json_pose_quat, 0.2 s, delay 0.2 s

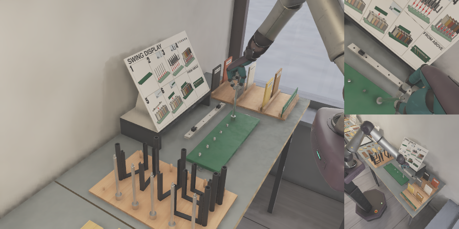R 370 -449 173, -16 7 -98, 93 -31 -17, 0, tips 13 35 124, 18 54 125, 6 45 63, -10 43 56, -22 42 51. Base. Camera 393 773 773, 17 -83 -53, -98 -21 1
{"arm": {"position": [0.370, -0.449, 0.173], "rotation": [0.075, -0.809, -0.582, 0.044], "gripper": 0.000, "thumb": [0.013, 0.035, 0.124], "index": [0.018, 0.054, 0.125], "middle": [0.006, 0.045, 0.063], "ring": [-0.010, 0.043, 0.056], "little": [-0.022, 0.042, 0.051]}, "base": [0.000, 0.000, 0.000]}

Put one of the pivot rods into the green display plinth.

{"arm": {"position": [0.368, -0.452, 0.171], "rotation": [0.155, -0.979, -0.129, 0.020], "thumb": [0.018, 0.051, 0.119], "index": [0.019, 0.040, 0.120], "ring": [-0.010, 0.042, 0.056], "little": [-0.021, 0.041, 0.052]}}
